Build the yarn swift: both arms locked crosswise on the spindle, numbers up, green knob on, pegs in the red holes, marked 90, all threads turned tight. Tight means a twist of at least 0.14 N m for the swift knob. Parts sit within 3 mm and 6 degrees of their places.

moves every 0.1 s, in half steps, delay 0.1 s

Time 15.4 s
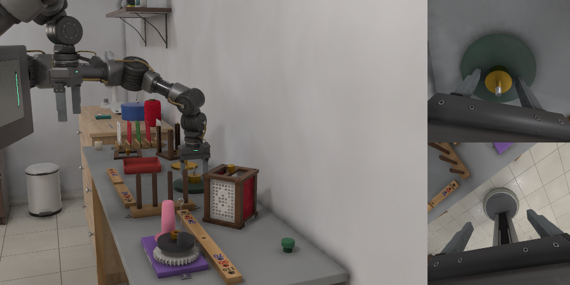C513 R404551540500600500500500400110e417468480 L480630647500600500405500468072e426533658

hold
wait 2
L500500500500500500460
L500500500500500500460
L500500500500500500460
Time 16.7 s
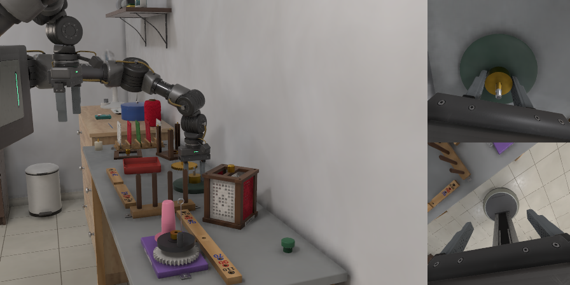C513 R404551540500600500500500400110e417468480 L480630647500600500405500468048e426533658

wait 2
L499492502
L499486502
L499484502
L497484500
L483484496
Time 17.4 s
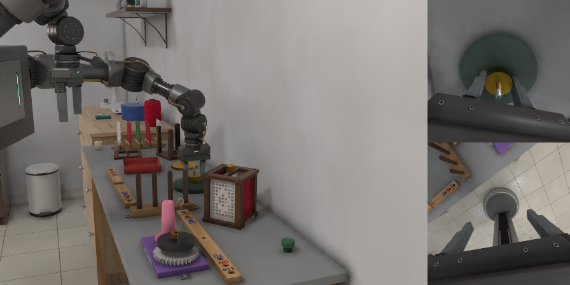C513 R404551540500600500500500400110e417468480 L480630647500600500405500468048e425532659

L467484491
L450484487
L440484484
L435484481e473486542
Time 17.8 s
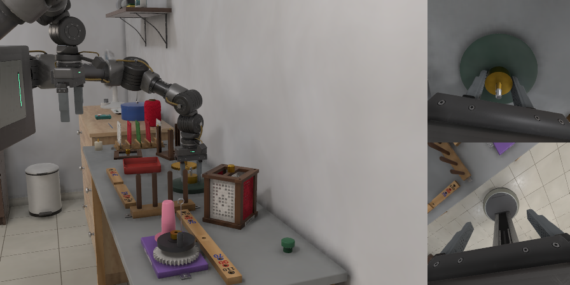C513 R405551540499600500500500400110e417468479 L476630646500600500405500468048e423531663

L435484481e474484536
L441484480
L444484482
L445484480
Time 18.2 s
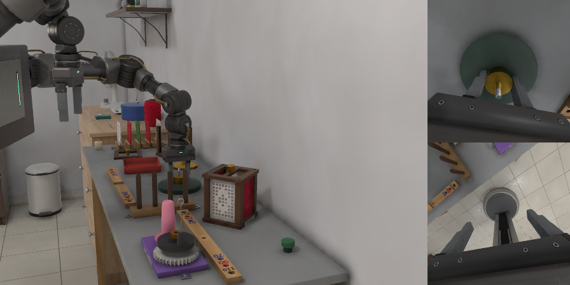C513 R404551540500600500500500400110e417468480 L465630644500600500405500468048e418530670

L450484484
L463484486
hold
hold
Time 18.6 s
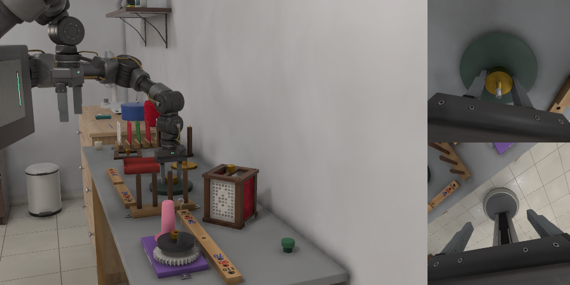C513 R404551540500600500500500400110e418468480 L458630643500600500405500468048e415530674

hold
L499490494
L499496494
L499498494
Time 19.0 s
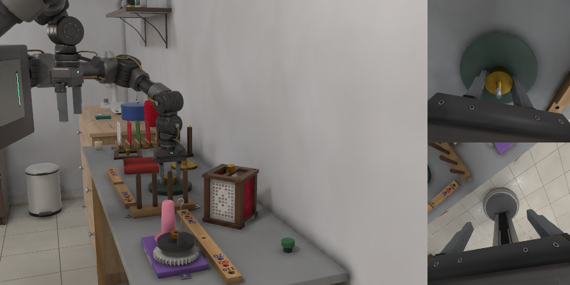C513 R404551540500600500500500400110e417468480 L458630642500600500405500468048e415530674

hold
hold
L499498494500500500525
hold
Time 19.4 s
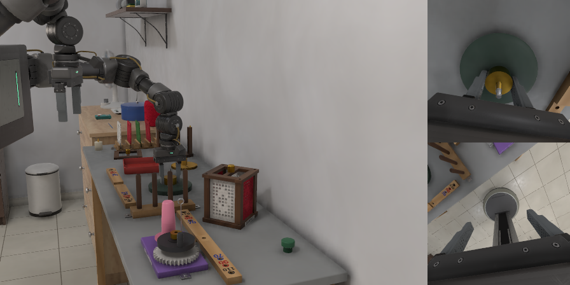C513 R404551540500600500500500400110e418468480 L458630642500600500405500468048e415530674

hold
hold
hold
hold
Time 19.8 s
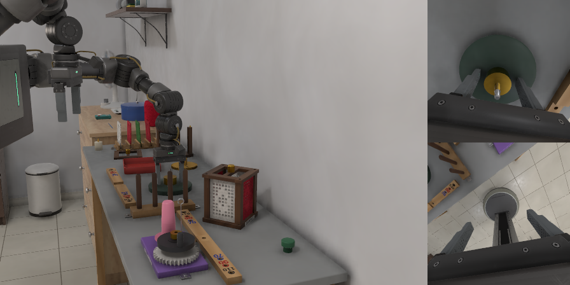C513 R404551540500600500500500400110e418468480 L458630642500600500405500468073e415530674

hold
hold
hold
R510500480500506500500e491494479 L500478500
R522500462500514500500e484486454 L500452500
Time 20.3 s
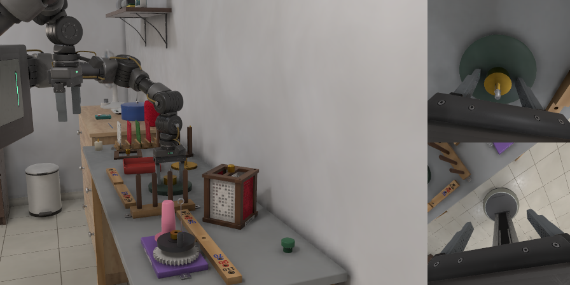C513 R404551540500600500500500400110e418468480 L458630642500600500405500468073e415530674

R534498438500524500500e484492430 L499424492
R544498421500530500500e489504416 L497414473
R553500408500536500500e489512406 L493430438
R560500403500538500500e473500404 L489456406e531468460
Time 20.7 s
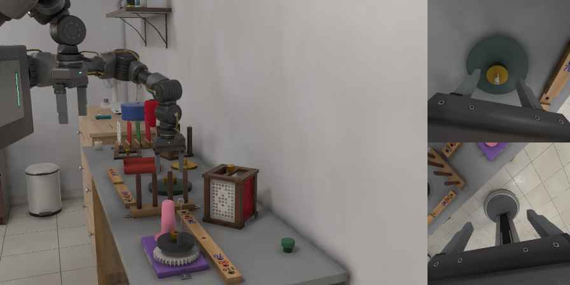C513 R409551530500600500487500401110e415467468 L458618640500600500405500468073e414524675

R561500401500540500500e467500408 L480476387e541466443
R558500401500538500500e462498416 L468480386e540468440
R552500410498536499500e464498430 L449480392e533478447
R547498420498532499500e466498444 L436482400e527488455
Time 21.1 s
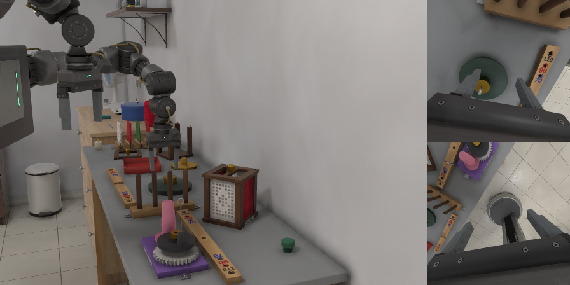C513 R421551511499600501462500408110e409468450 L454611621500600500405500468073e421517666

R537498438498526499500e472496460 L422484410e524478453
R528498454498518499500e474490474 L417486416e524468446
R516500474498510499500e483488490 L420486423e524470446
Re492494497 L424488431
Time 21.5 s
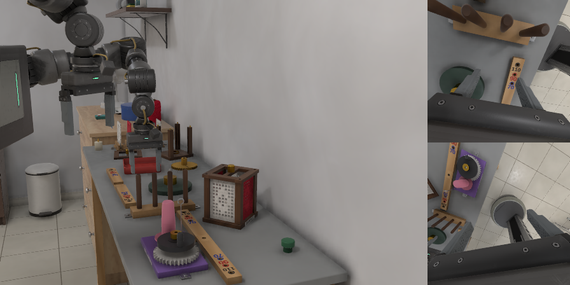C513 R429551497499600500446500416110e403467441 L440607602501600500405501468073e426513656

L439488444
L456492461
L478496479
hold
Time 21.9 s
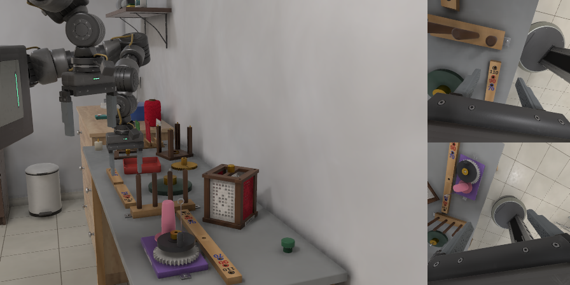C513 R429551496500600500444500417110e403467441 L428605591500600500405501468073e430510646

L498500499
hold
hold
B501500503
B504500512
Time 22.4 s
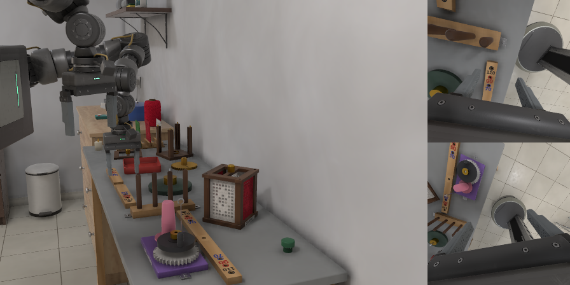C513 R429551496500600500444500417110e403467441 L426605590500600500405500468073e430510645

B509500525
B513500539
R505500506500500500500 B517501551
L502502504 B521501561
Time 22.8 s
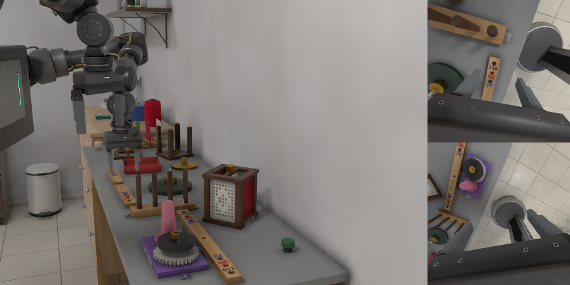C513 R435551503500600500450500414110e413467446 L426605596500600500407500462073e427510652

B524501568
R500500503 B525502572
L499500502 B526502577
B527502579
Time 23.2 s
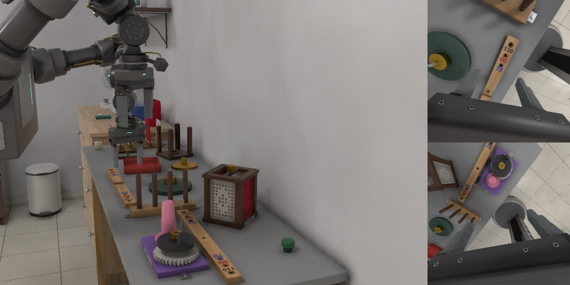C513 R452551526500600500467500406110e440467466 L425605616500600500416500445073e414510670

B527502576
B525502571
B523502565
B520501556
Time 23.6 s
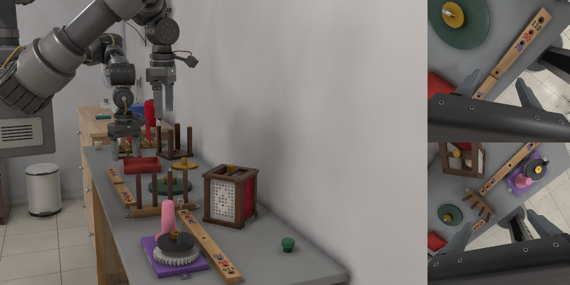C513 R466551561500600500492500400110e471467502 L417605641500600500433500426073e391510692

B516501546
B512501534
L500498497 B507500521
R499498494 L501498496
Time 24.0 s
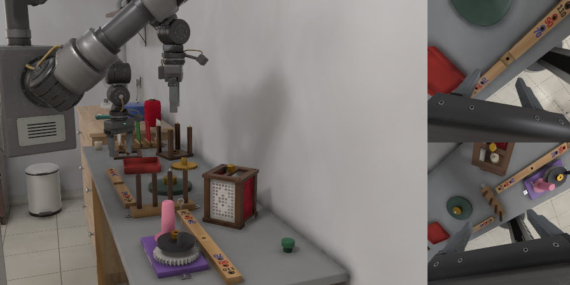C513 R470551579500600500504500400110e481467519 L411605652500600500442500418073e381510699

hold
hold
R500500497
hold
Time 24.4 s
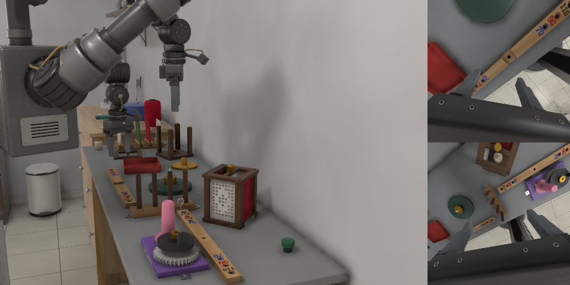C513 R470551579500600500505500400110e481467519 L411605652500600500443500418073e381510699

hold
hold
hold
L501500496500502500480
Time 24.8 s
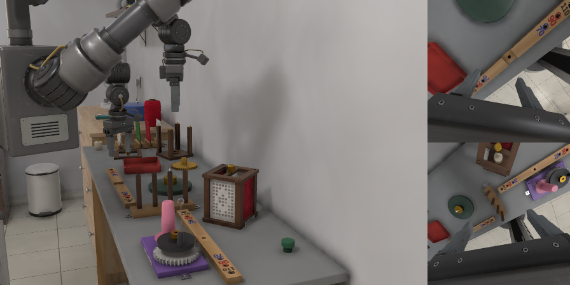C513 R470551579500600500505500400110e481467518 L411605652500600500443500418073e381510699

L502510487500512500500
L507520473500526500500
L509532457500542500500
L512538445500554500500
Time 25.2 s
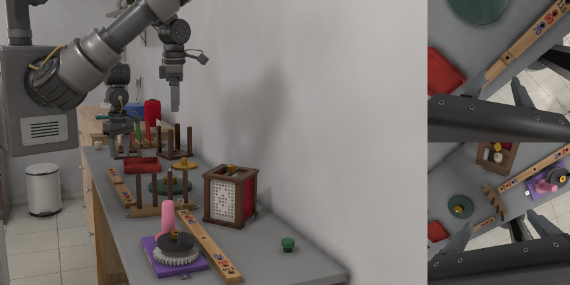C513 R469551579500600500505500400110e481467518 L412608649500600500434500425053e386513696

L513542440500558500500
L513540443500554500500
L511532454500544500500
L507524466500534500500
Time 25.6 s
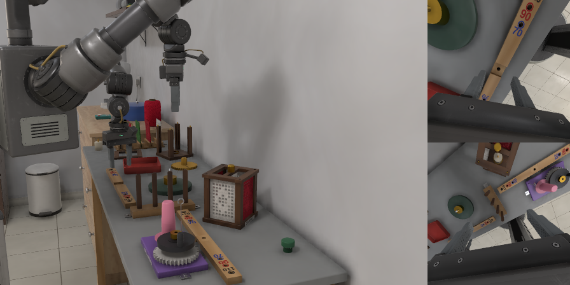C513 R470551579500600500505500400110e481467518 L414615639500600500413500450053e394519690

L504512481501520498500
hold
L498500499
hold
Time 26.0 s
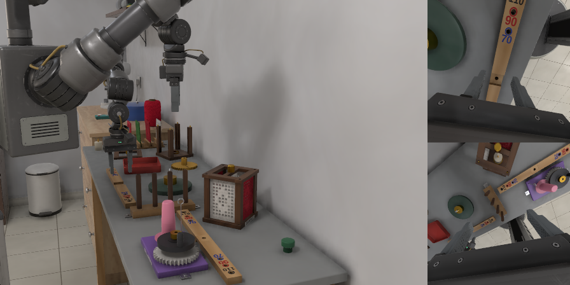C513 R470551579500600500505500400110e481467518 L415618635500600500406500465053e398522686

hold
L500500500
hold
L500508500
L500524500e502516501
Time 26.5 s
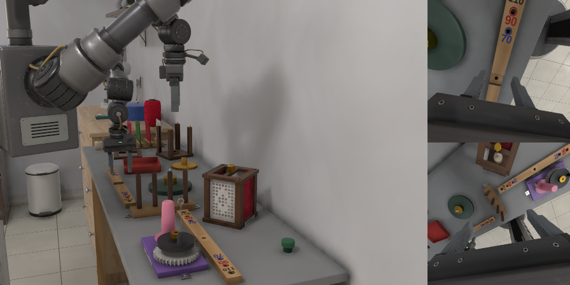C513 R470551579500600500505500400110e481467518 L415618635500600500407500464053e398522686

L497538500e504524498
L497546500499498502500
L498546499
L498548499
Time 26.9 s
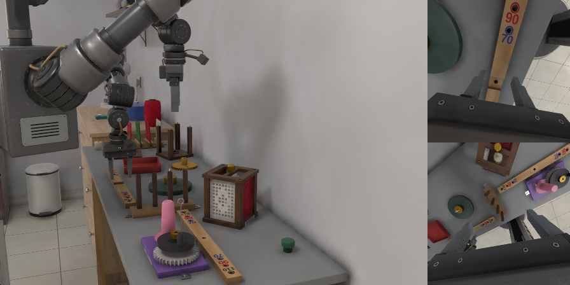C513 R470551579500600500505500400110e481467518 L415624635500600500407500464053e399526686

L500544500
L499542502
L499530502
hold
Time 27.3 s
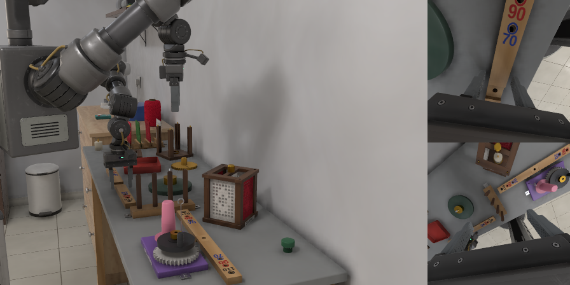C513 R470551579500600500505500400110e481467518 L415633635500600500407500464053e399534685

hold
hold
L500500500500500500460
L500500500500500500460
L500500500500500500460
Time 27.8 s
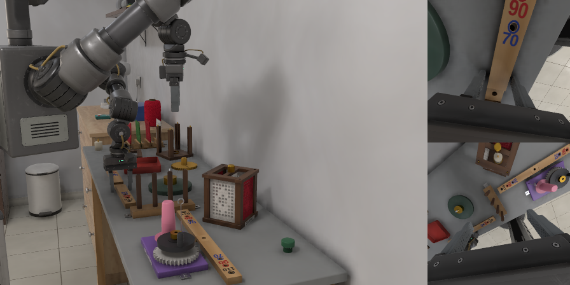C513 R470551579500600500505500400110e481467518 L414635635500600500407500464053e399536685

L500500500500500500460
hold
hold
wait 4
L501476498
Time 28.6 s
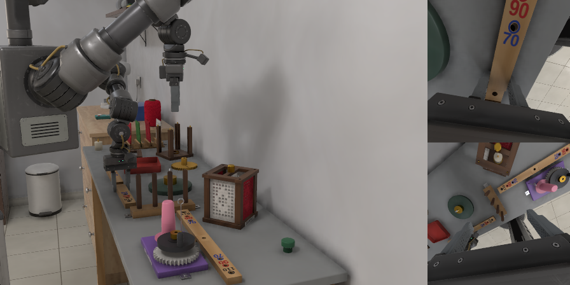C513 R470551579500600500505500400110e481467518 L414635635500600500407500464036e399536685

L507452500500496500500
L532432500500474500500
L559428500500450500500
L586426503500438500500
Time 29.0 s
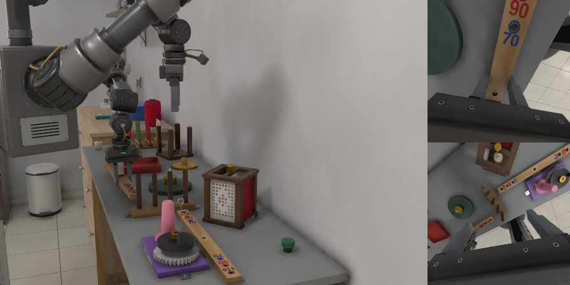C513 R469551579500600500505500400110e481467518 L418626635500600500411500454036e399530686

L601432506500440500500e521446473
L610444507500450500500e527456465
L613454510501460498500e533468454
L617460512501466498500e536478450
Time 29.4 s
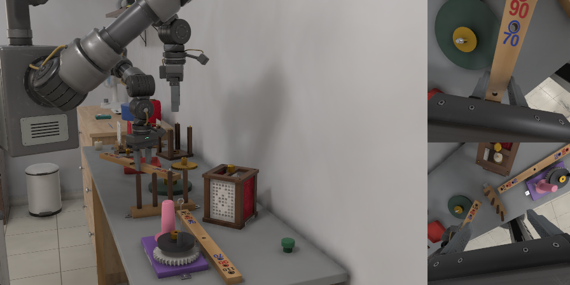C513 R470551579500600500505500400110e481467518 L437614636499600499435499424036e403520681

L615466511501468498500e540468437
L610474512501468498500e542472431
L598490511501470498500e540492430
L567512509501480498500
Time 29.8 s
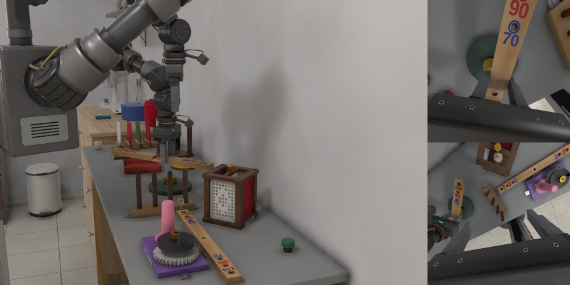C513 R470551579500600500505500400110e481467518 L459608638500600500453500412036e410515669

L534530504
L509528501
hold
hold
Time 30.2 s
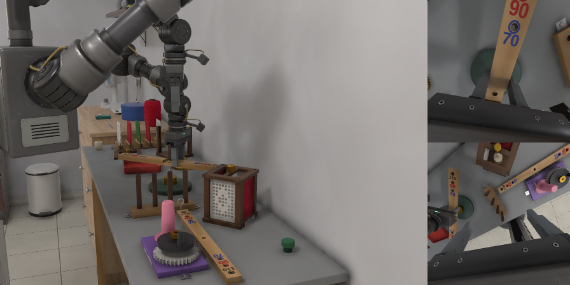C513 R470551579500600500505500400110e481467518 L466612639500600500459500409036e414518662

L498500499
hold
hold
hold
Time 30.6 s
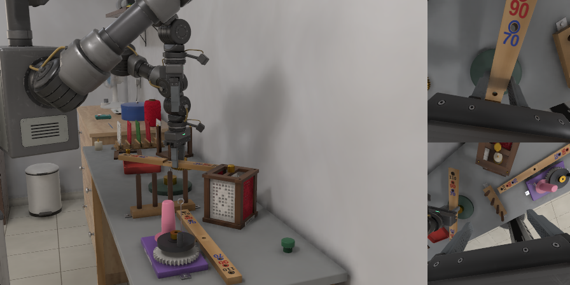C513 R470551579500600500505500400110e481467518 L466613638500600500458500409036e414519662

L499504502
L500508500
L501514498
L501518498
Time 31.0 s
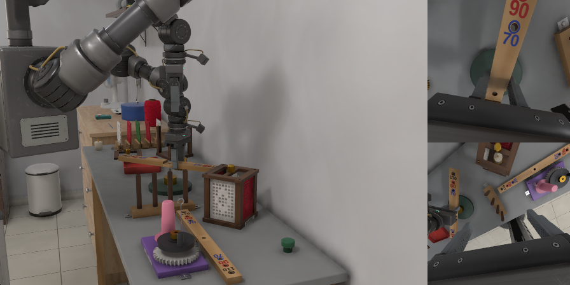C513 R470551579500600500505500400110e481467518 L466614639500600500458500409036e415520662

L500520500
L500518500
L498512499
L498504499
